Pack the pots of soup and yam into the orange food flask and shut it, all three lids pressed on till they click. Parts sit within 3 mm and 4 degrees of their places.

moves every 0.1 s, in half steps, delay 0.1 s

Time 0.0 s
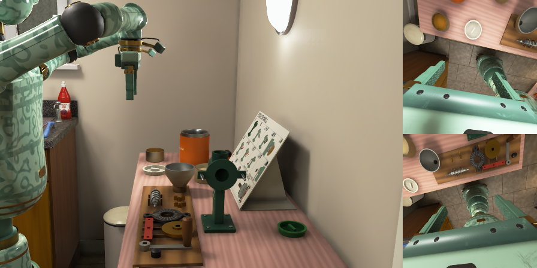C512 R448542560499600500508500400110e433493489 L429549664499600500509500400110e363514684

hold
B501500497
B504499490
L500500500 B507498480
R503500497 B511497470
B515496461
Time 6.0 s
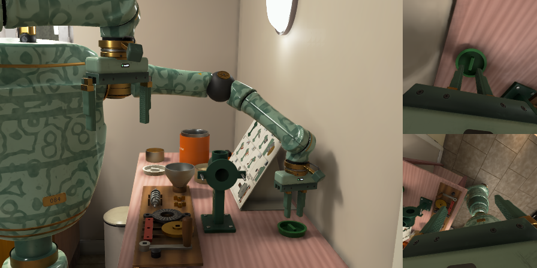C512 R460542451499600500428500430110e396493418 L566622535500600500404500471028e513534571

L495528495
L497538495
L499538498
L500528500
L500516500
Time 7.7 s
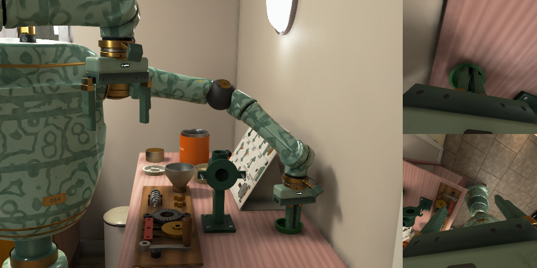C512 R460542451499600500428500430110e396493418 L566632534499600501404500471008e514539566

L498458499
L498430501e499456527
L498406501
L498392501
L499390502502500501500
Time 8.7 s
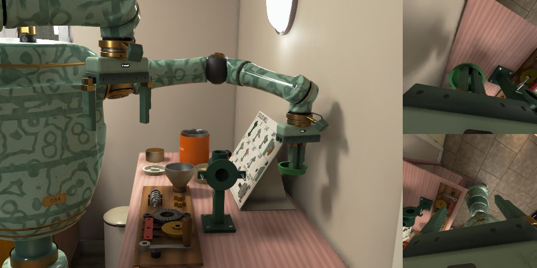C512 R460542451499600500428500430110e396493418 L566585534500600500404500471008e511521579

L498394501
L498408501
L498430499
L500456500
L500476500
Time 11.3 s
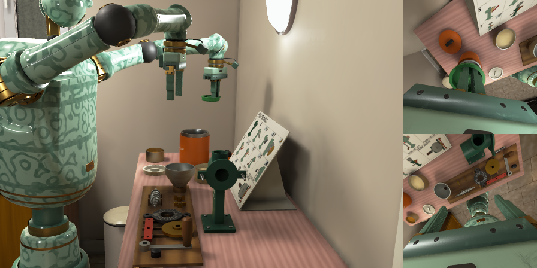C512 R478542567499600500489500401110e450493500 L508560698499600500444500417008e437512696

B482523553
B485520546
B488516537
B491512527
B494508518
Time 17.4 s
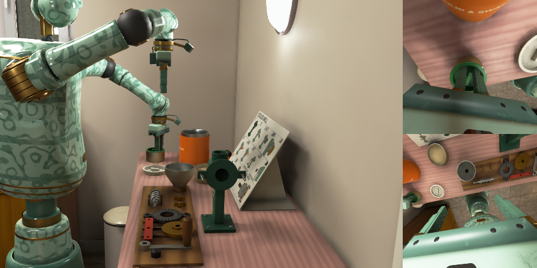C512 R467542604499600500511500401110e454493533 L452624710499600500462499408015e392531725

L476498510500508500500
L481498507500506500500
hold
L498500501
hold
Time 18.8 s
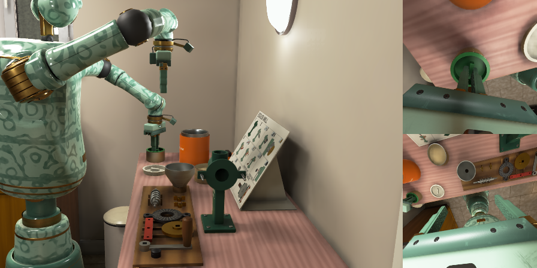C512 R467542604499600500511500401110e454493533 L447624712499600500456499410008e387531726

L498528499
L498532499
L498534499
hold
hold
hold
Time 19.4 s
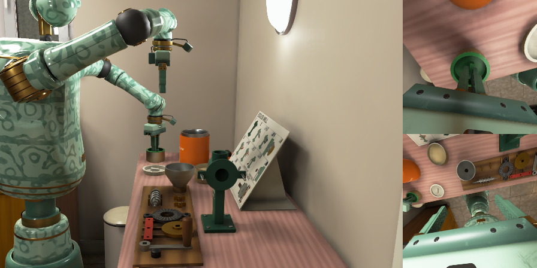C512 R466542603500600500511500401110e454493533 L447624712499600500456499410008e388532726

L498520499500498500500
L498508499500498500510
L500502500500500500507
L500498500
L499488498
L498484499
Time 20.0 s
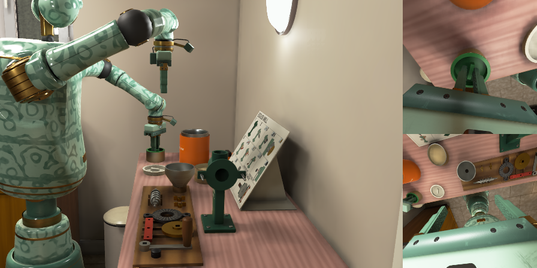C512 R467542604499600500511500401110e454493533 L447624712499600500456499410015e387532726

hold
L500496500
hold
L501498498500500500485
L498500499
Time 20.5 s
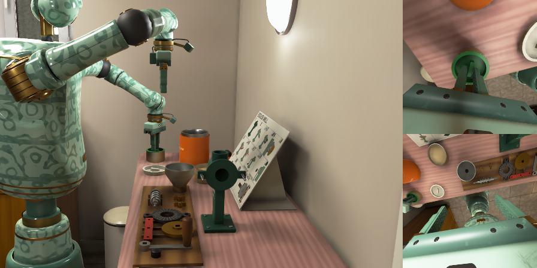C512 R467542604499600500511500401110e454493533 L447622712499600500457499410015e386531726

hold
hold
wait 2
L504486499
L509468496500498500500
L518442495
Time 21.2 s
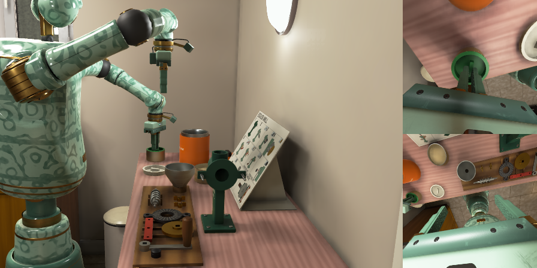C512 R467542604499600500511500401110e454493533 L448620712499600500457499410008e386531726

L525418492
L529406492500498500500
L529404492500496500500e511472499
L529406492e516470496
L532406490501498498500e518472497
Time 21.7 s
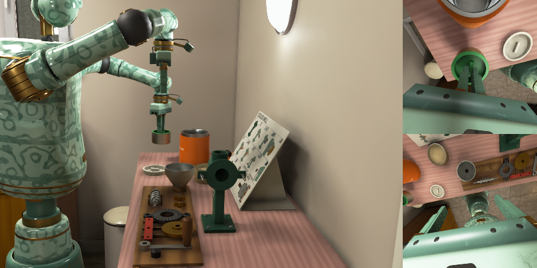C512 R467542604499600500511500401110e454493533 L455598710499600500459499409008e387526726

L539408488501498498500e530472490
L550416485500496500500e544468485
L569438482e567466475
L583464477502498499500e580468466
L588486475502498499500
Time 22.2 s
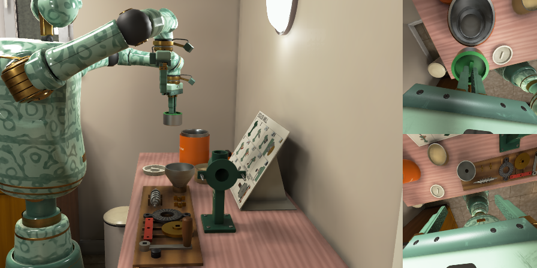C512 R467542604499600500511500401110e454493533 L469578707498600499461499408008e397518722

L588500475501498498500
L570508480
L549508487501498498500
L529504493
L514500496
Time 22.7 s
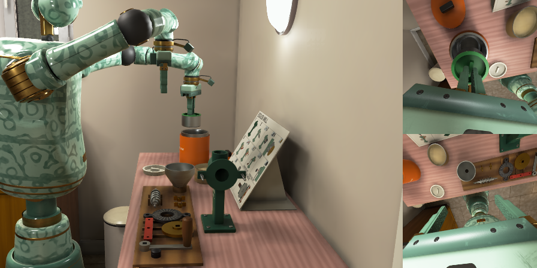C512 R467542604499600500511500401110e454493533 L488579701499600500463500407008e416516712

hold
L500498500
hold
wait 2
L506508500
L513520504
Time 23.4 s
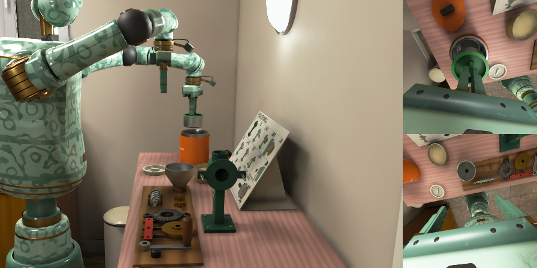C512 R467542604499600500511500401110e454493533 L489580701499600500463500407008e418516710

L512530503
L502538501
L498548499
L498556499
L499560498
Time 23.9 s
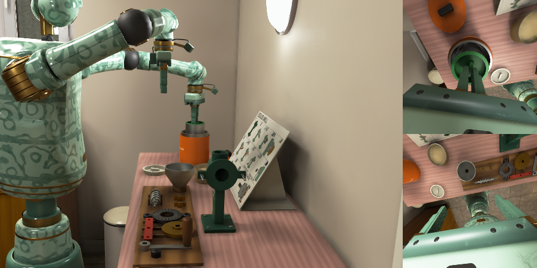C512 R467542604499600500511500401110e454493533 L491590702499600500463500407008e421521709

L499560498
L498546499
L498530501
L498518499e505506497
L499510498e505500497
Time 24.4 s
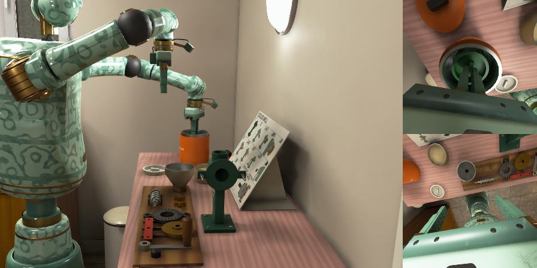C512 R467542604499600500511500401110e454493533 L491604702499600500463500407008e423528708

L499502498e502498499
hold
L498496499
hold
L500500500
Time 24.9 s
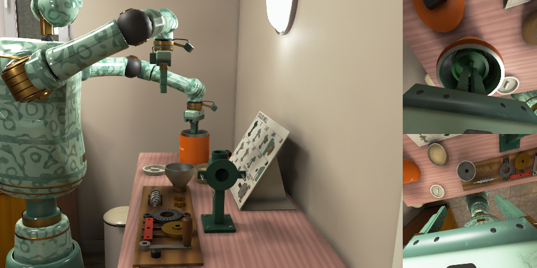C512 R467542604499600500511500401110e454493533 L491606702499600500463500407008e423529708

L498514499
L498530499
L498542499
L500546500
L498532499
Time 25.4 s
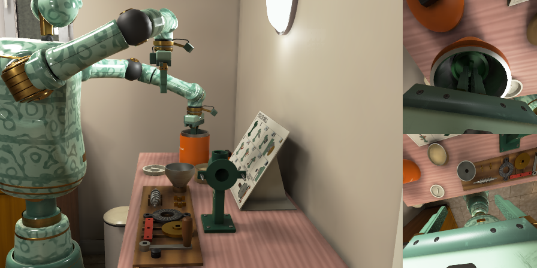C512 R467542604499600500511500401110e454493533 L491613702499600500463500407008e424532707

L499516498
L498504499
hold
L498498499
hold
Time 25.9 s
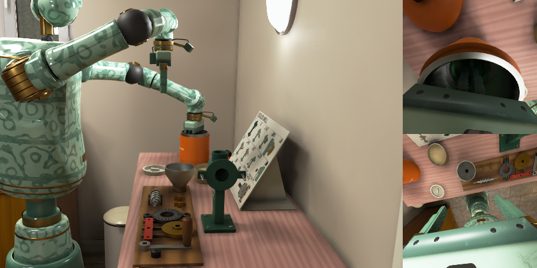C512 R467542604499600500511500401110e454493533 L491618702499600500463500407008e425535706

L500500500500500500520
hold
hold
hold
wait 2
L498480499
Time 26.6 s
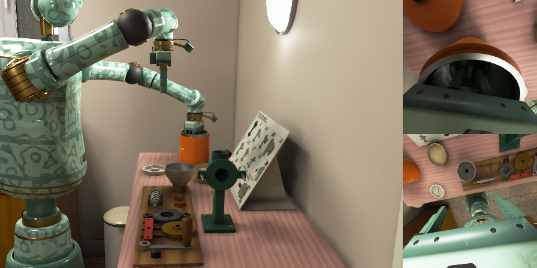C512 R467542604499600500511500401110e454493533 L491618702499600500463500407028e425535706

L498460499
L498432499500498500500
L497410497e488450513
L490396493500498500500
L480402484
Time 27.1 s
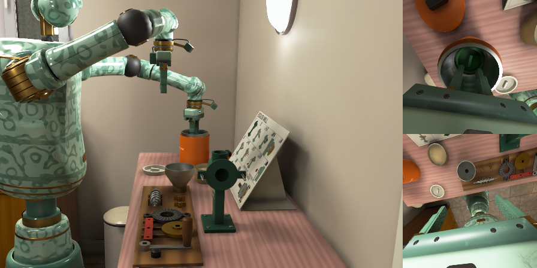C512 R467542604499600500511500401110e454493533 L491602701500600500464500407028e422528708

L458422463500496500500
L437454443499496502500
L423488433499496502500
L422516431
L426536432499498502500
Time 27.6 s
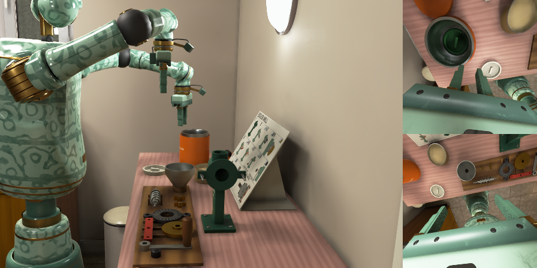C512 R467542604499600500511500401110e454493533 L477589689500600501467501406028e412518715

L430552437499498502500e487508509
L437566443498498501500
L444576449498496501500
L450586455
L459586462
